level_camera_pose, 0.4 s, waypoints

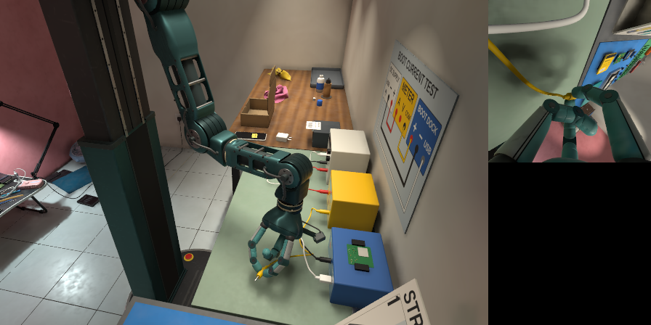R 36 579 446, -42 71 -57, -43 -71 -57, 19, tips 0 29 104, 11 6 149, -11 6 148. Base. Camera 629, -1 54 84, 100 2 0
R509645362458571443457429443019t500500500i500500500m500500500 B500500500

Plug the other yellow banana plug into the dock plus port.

R515643367489567426489426434004i486491490m514492490
